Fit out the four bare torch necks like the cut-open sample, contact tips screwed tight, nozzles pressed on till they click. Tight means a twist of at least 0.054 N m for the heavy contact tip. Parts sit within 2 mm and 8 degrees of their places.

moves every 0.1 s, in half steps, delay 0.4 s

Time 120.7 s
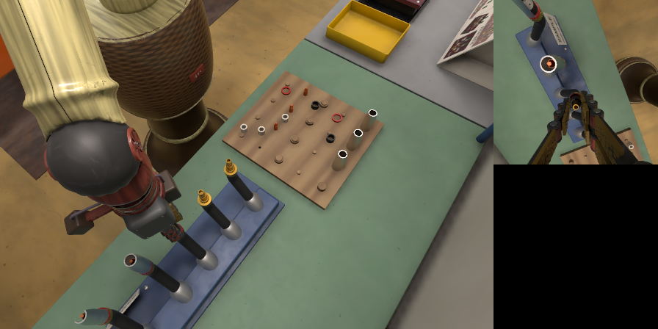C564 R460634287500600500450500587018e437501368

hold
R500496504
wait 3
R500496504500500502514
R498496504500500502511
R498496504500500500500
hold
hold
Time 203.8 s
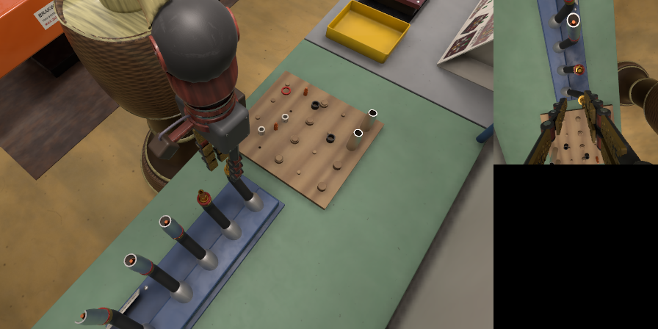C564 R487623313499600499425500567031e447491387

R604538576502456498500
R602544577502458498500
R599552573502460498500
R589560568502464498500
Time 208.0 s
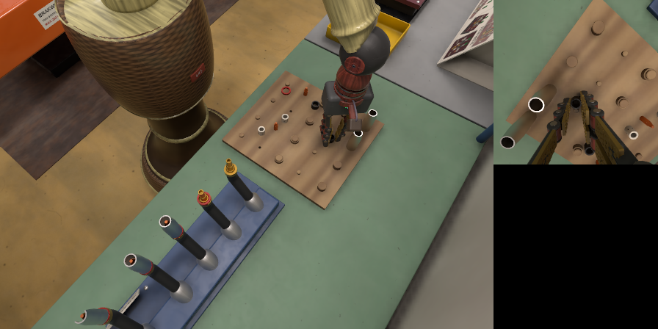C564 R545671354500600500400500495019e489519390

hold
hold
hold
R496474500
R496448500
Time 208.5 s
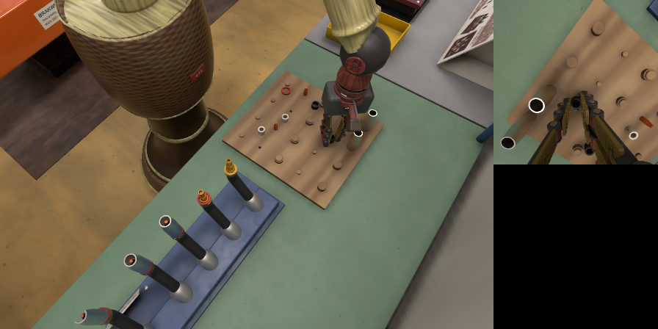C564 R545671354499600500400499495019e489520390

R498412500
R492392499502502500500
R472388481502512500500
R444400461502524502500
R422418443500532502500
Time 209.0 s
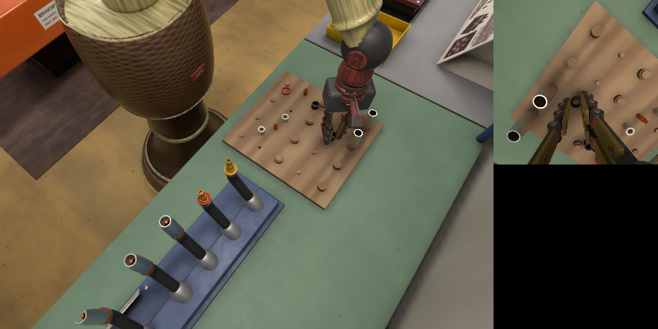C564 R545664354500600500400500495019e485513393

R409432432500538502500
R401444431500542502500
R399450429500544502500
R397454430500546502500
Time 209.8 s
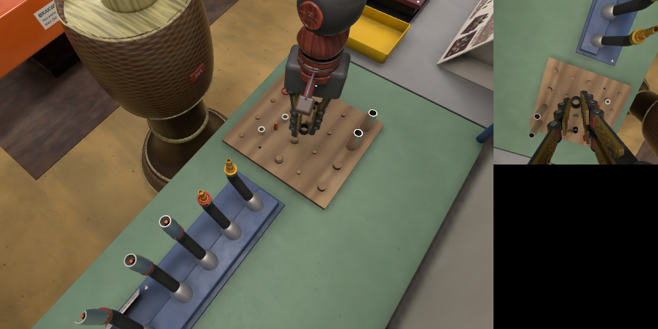C564 R517631334501600500407500536019e459494392

R395476428498540502500
R397486430500534502500
R405498435500530502500
R431512452498518502500
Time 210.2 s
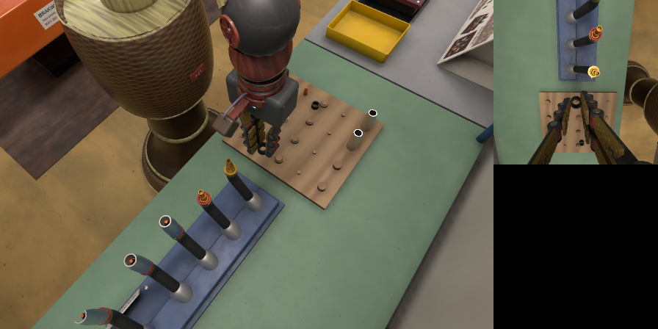C564 R496624319501600500423500564019e448491389

R459520474
R483516492498502502500
hold
hold
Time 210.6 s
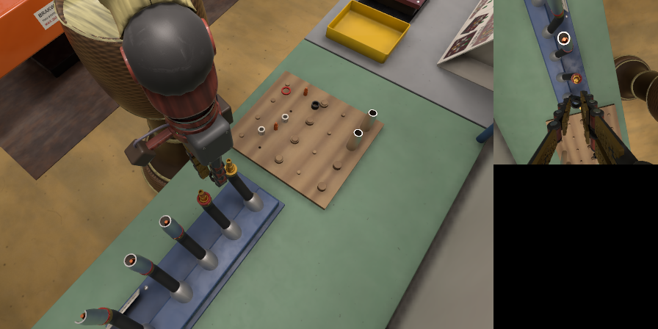C564 R477622306501600501439500579019e442492384

hold
hold
hold
R500496504
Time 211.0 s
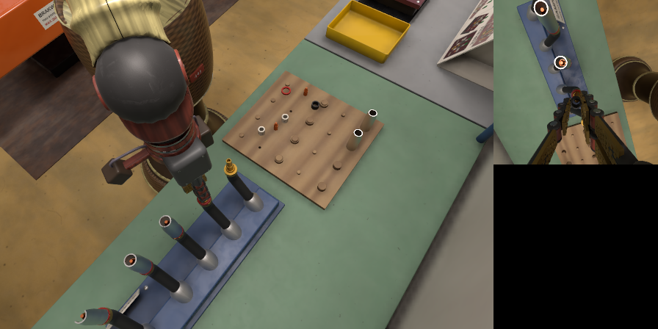C564 R472625302500600500442500581019e441493381

hold
hold
R498496504
hold
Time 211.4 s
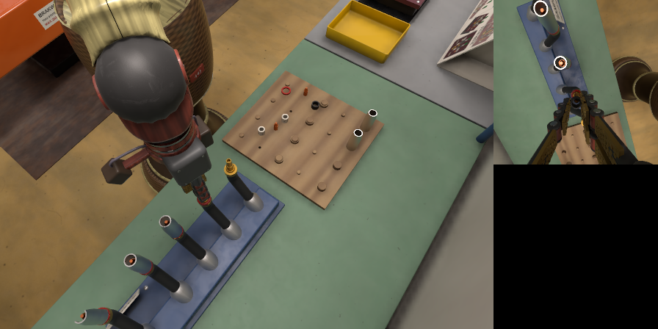C564 R472625302500600500442500581019e441493380

hold
R500514504
R501530506
R499538506
R498532504
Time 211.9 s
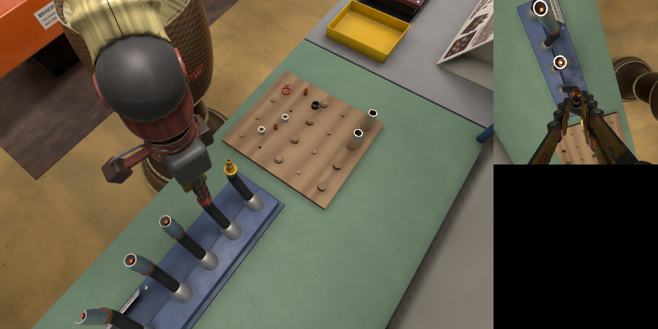C564 R472625302500600500442500581019e441493381

R498524502
R500514504
R500506504
hold
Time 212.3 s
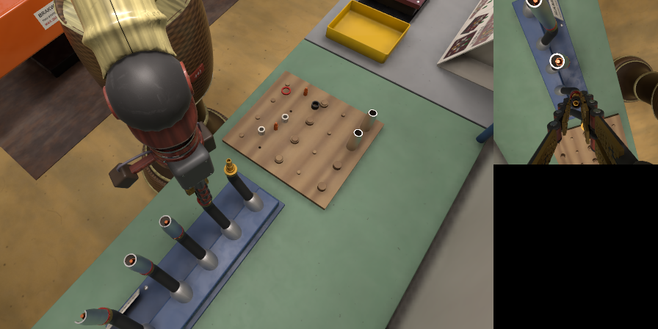C564 R472631302500600500442500581019e442496378

R498498502
hold
R498498502500500500514
R498498502500500500511
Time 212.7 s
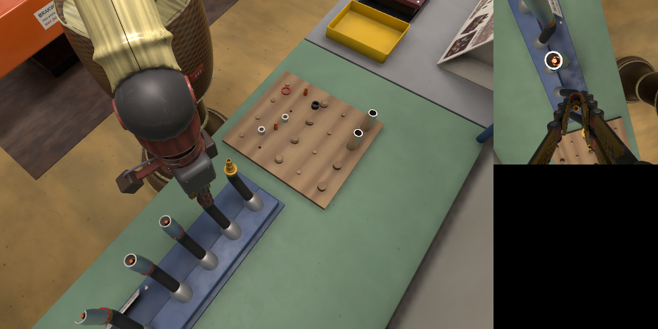C564 R472635302500600500442500581019e443497377

hold
hold
hold
hold
hold
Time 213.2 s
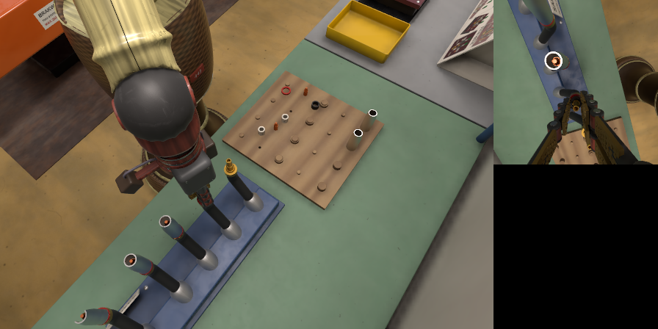C564 R472635302500600500442500581019e442497377

hold
R500496504
hold
hold
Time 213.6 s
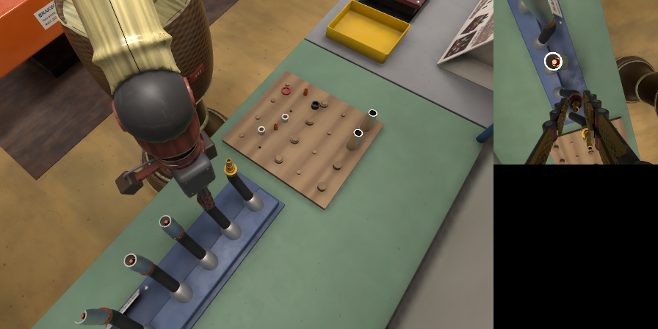C564 R472635302500600500442500581030e442497376

hold
R500472502
R503448508
R516436537
R531444573500500500497
R548464602
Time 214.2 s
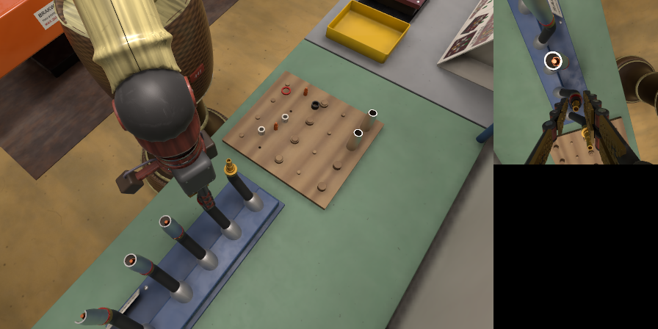C564 R472635302500600500442500581030e443497377

R557490617
R558514621
R556526619502500500500
R553542615
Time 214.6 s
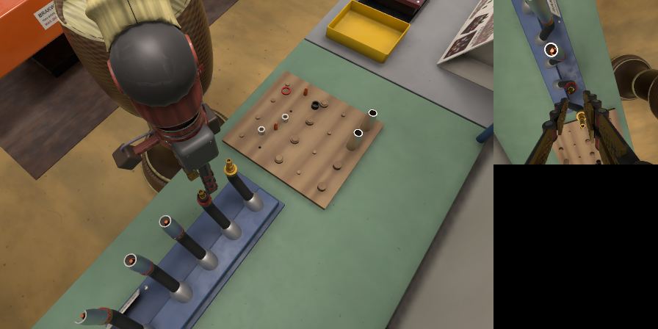C564 R475625309500600500442500581030e441491386

R551556610
R546576600
R538590587
R528604564
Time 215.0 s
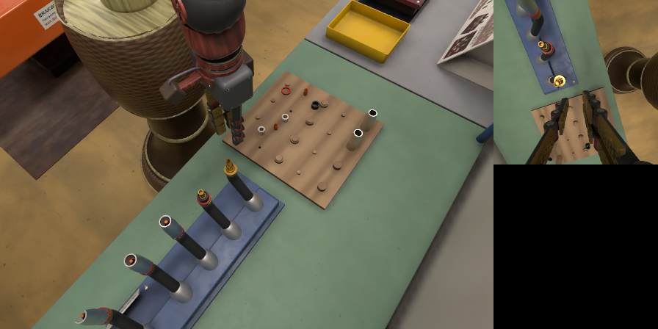C564 R488626334499600499442500581027e444486399

R518608542502502498500
R508588523
R501560510
R498528502
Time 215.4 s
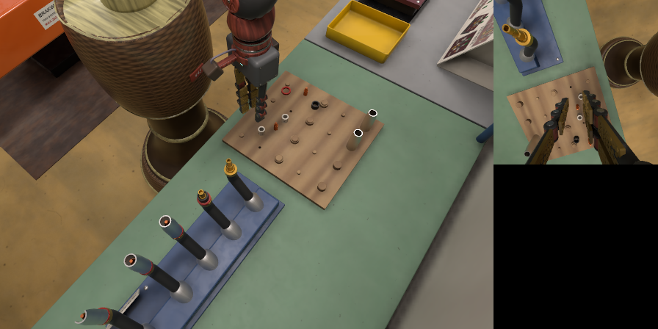C564 R498641355499600499442500581027e453490402

hold
R498498500
hold
hold
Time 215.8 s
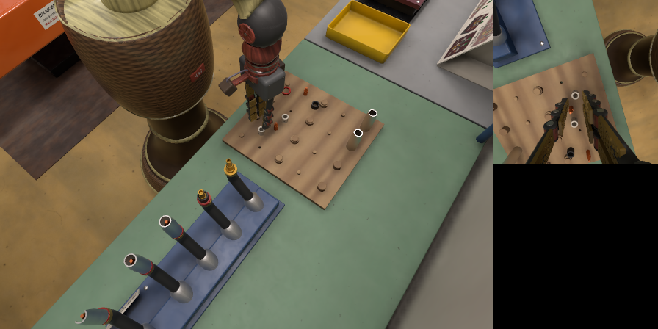C564 R501660361499600500443500582027e463500396

hold
R498498498
hold
hold
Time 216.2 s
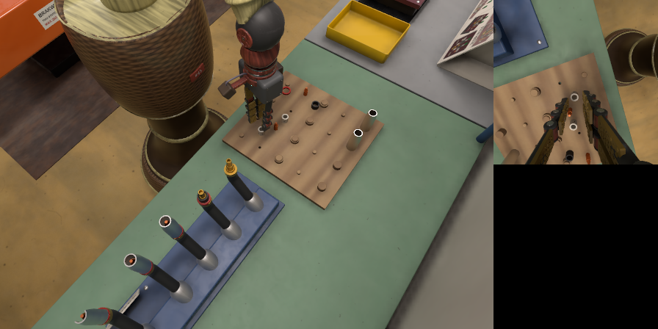C564 R500661361500600500442500582027e463500395

hold
R500516498
R500534498
R498538500
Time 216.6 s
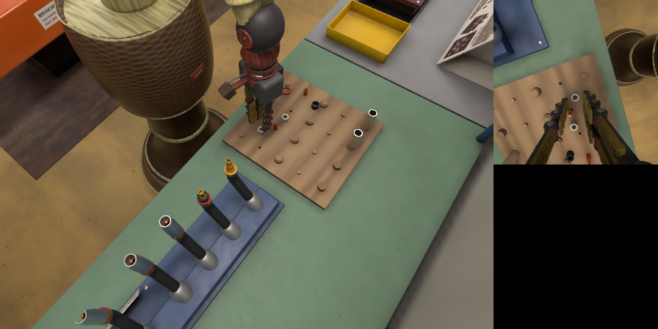C564 R501662361500600500442500582027e463501395

R498528500
R496514500
hold
hold
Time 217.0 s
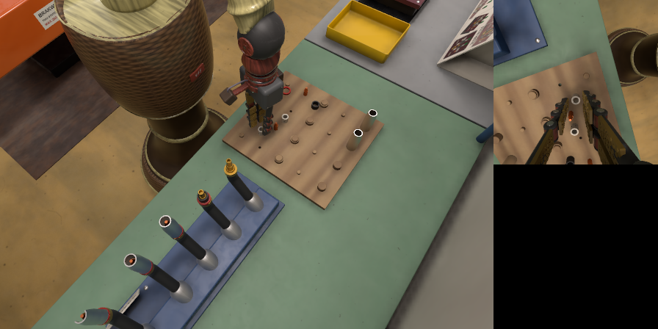C564 R501667360500600500442500582027e465503393

R498496502500500500486
hold
R500498500
hold
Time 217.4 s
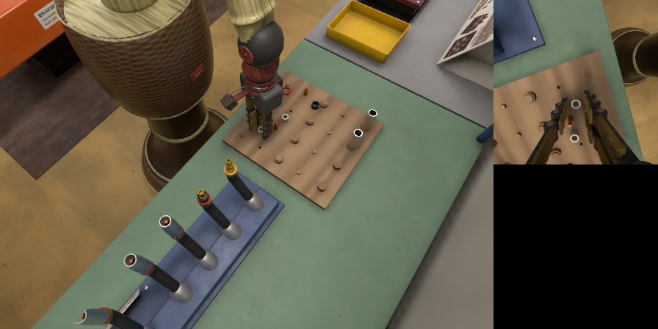C564 R501670360500600500442500582027e467506391

hold
hold
hold
R498496500500500500494
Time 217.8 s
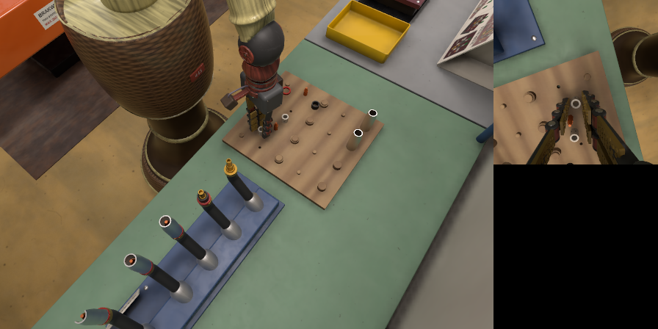C564 R501670360500600500442500582017e467506391

hold
hold
hold
R498478500
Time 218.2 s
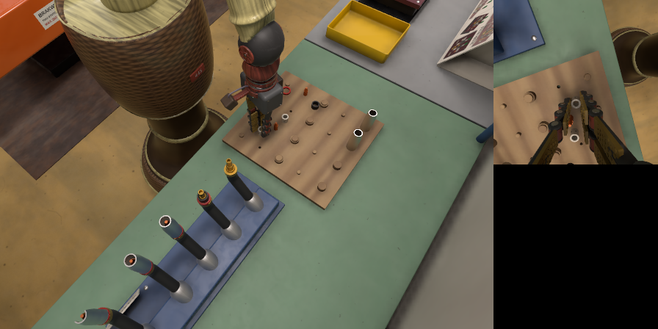C564 R501670360500600500442500582016e467506391

R498454500
R498422498
R493402495
R488388481500498500500
R481388466
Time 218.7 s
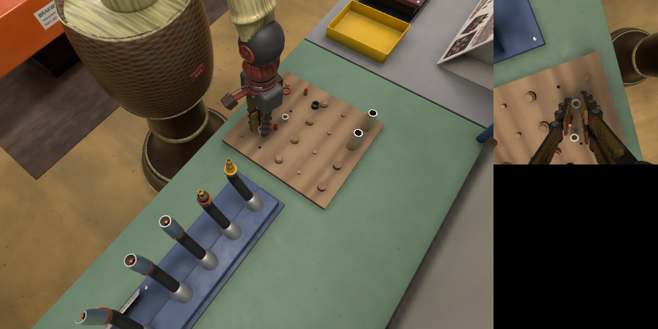C564 R501667360500600500442500582016e465503393

R473396444
R467408427
R460422415502498502500
R453436408500498502500
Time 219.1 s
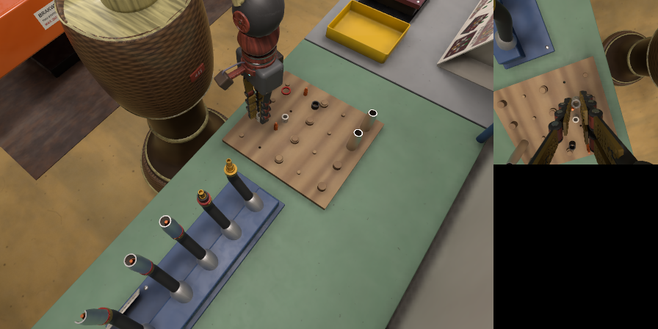C564 R499646358501600499442501581016e453491402

R450450400
R448458397
R446470393498498502500
R446482393
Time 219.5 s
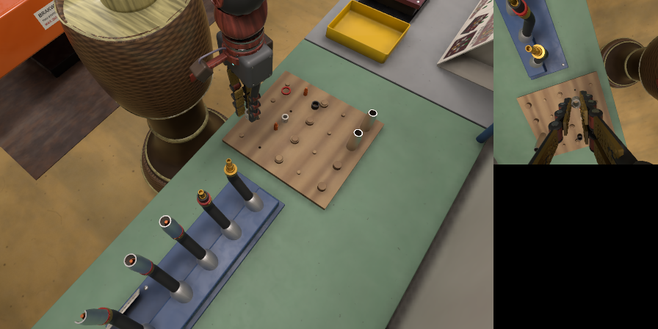C564 R493630345501600500441500581016e446486402

R448496398
R453506408
R465514433
R478518462
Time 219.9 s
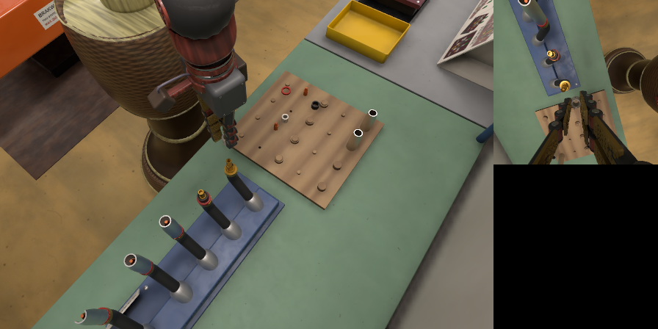C564 R481621321500600501440500580016e442488392

R491512487
hold
hold
hold
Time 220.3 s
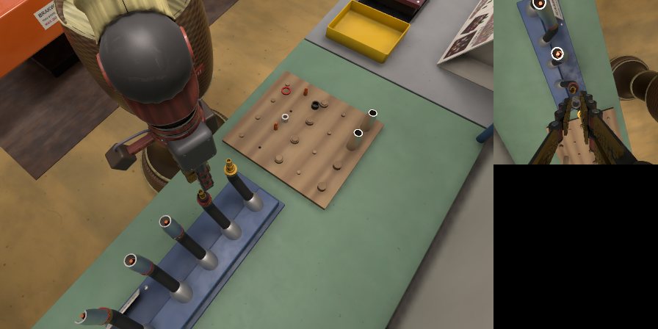C564 R473622304500600501440499580016e441492383

R498498500
hold
R500500502
R500504504
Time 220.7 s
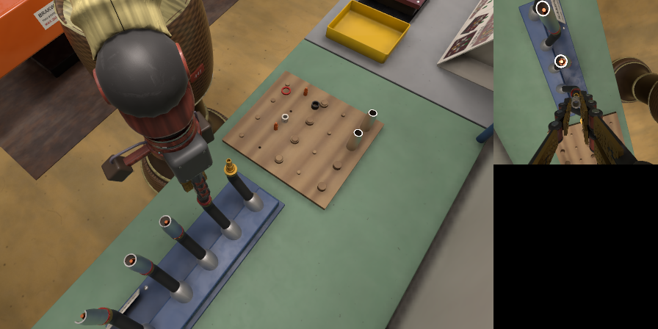C564 R472624302500600500440500580016e441493381

R500508504
R498508502
R498508502
R500496502
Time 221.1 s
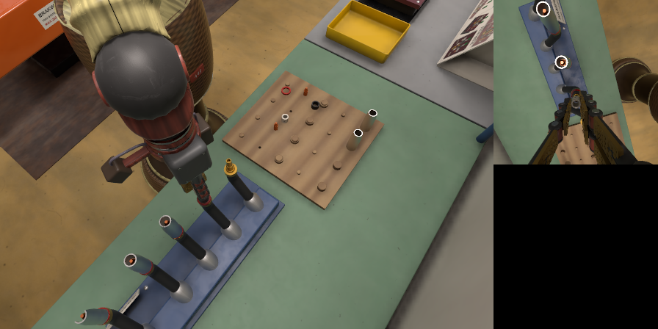C564 R472624302500600500440500580016e441493381

R500496502
hold
hold
hold
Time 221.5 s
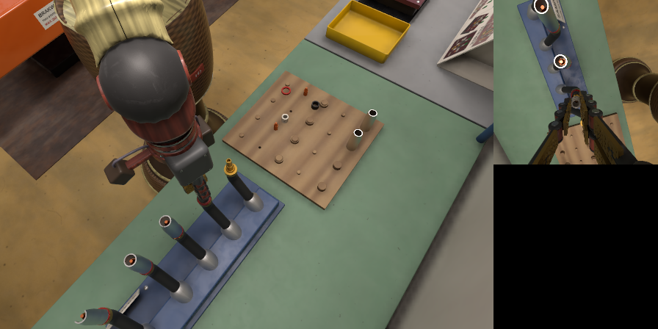C564 R472626302500600500440500580016e441494380

hold
R500498502
R500500504
R498500504
R498500502
R496500500
hold
R498500498
